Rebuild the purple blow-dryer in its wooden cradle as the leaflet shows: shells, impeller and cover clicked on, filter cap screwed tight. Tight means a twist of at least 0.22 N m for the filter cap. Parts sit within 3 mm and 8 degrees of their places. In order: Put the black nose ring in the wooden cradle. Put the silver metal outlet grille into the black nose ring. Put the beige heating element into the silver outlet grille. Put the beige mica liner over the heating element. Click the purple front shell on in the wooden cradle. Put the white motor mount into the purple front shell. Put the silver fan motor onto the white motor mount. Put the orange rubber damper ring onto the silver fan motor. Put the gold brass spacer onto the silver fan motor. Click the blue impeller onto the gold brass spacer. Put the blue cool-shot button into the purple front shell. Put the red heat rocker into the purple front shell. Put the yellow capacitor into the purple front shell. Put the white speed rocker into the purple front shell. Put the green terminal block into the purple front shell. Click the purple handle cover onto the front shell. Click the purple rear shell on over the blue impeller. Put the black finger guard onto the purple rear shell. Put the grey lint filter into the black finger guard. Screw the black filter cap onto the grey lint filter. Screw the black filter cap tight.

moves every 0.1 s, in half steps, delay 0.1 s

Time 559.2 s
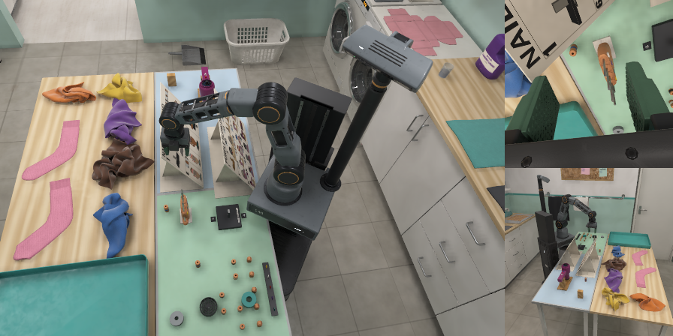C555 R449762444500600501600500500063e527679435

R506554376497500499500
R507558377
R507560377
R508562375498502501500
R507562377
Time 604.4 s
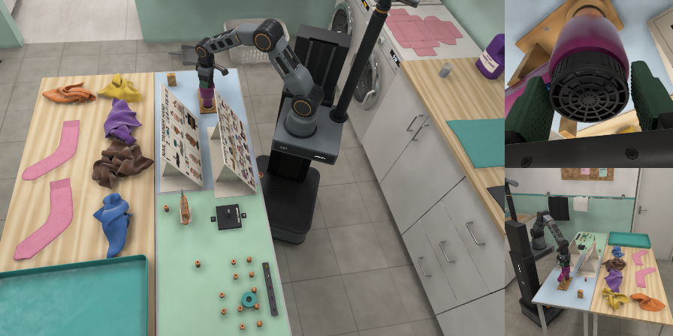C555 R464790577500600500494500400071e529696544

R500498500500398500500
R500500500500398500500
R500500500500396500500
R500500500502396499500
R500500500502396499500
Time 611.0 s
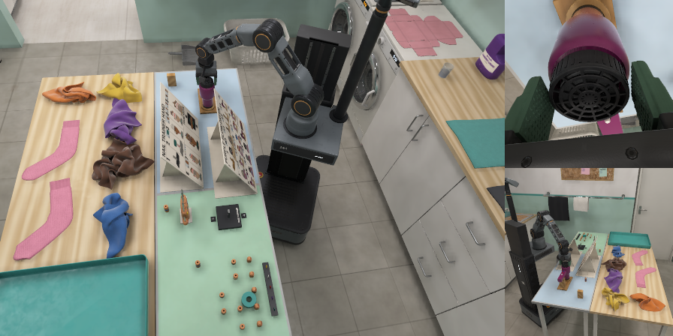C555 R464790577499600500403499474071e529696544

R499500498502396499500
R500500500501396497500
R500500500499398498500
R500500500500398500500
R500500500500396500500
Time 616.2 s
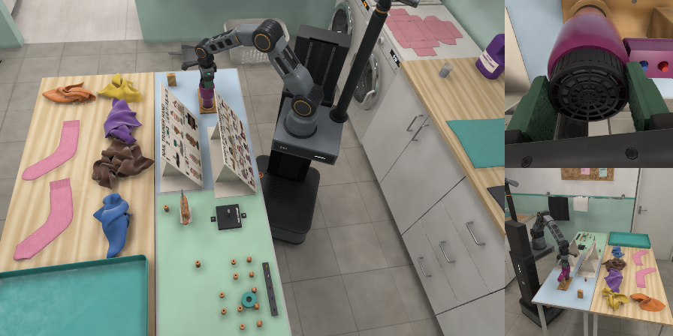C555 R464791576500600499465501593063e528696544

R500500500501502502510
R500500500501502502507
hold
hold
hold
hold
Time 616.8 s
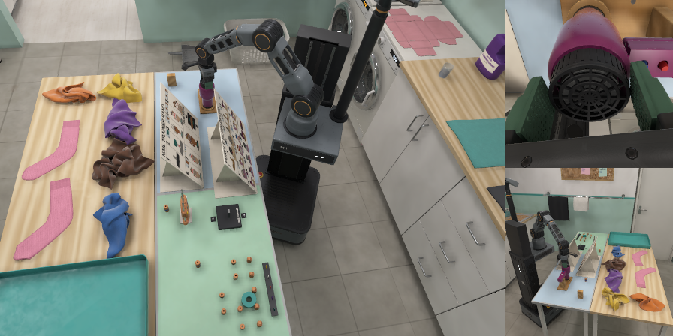C555 R464791576500600500465500594070e528696544

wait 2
R500476500
R502448499
R502424499
R507414496
R523420488
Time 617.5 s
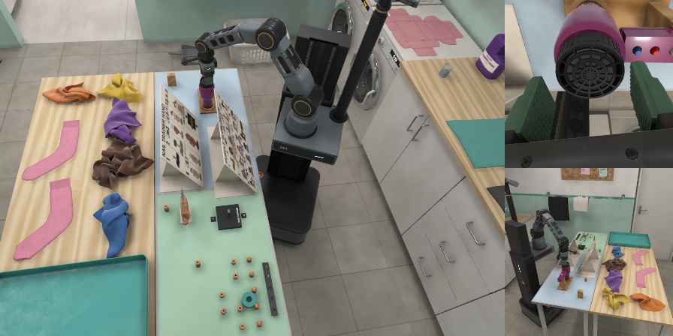C555 R464779576499600500465500594070e534691541

R543438478
R546462476
R537482481
R521494489
hold
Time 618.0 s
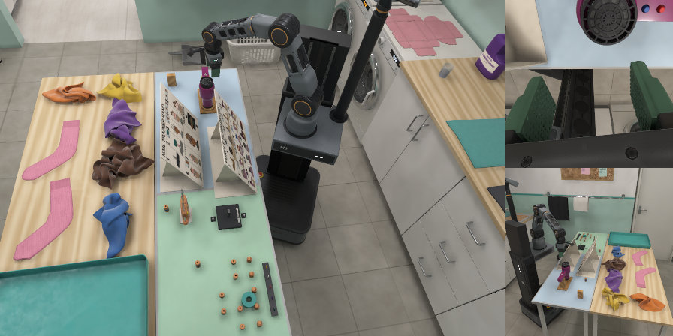C555 R474767572499600500465500594070e544683536

hold
hold
hold
hold
hold
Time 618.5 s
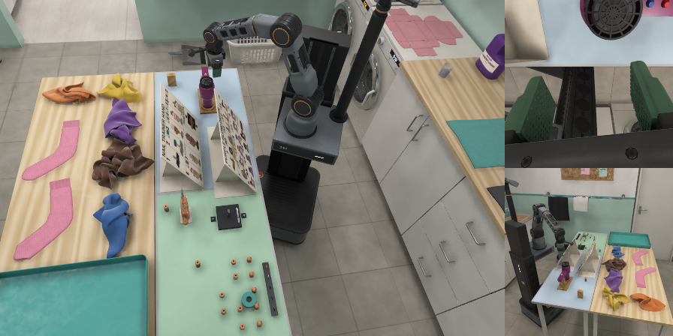C555 R474767571500600500465500594070e544683536

hold
hold
hold
hold
hold
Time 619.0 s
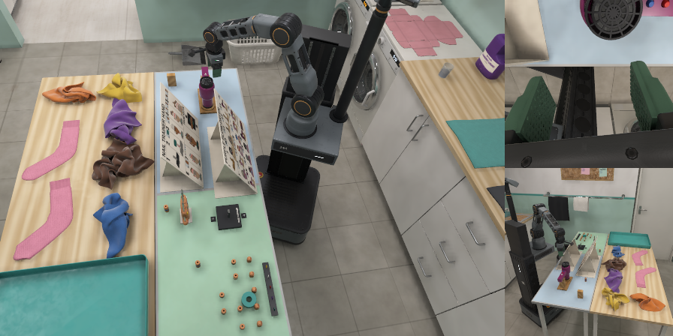C555 R474767571500600500465500594070e544683536

done
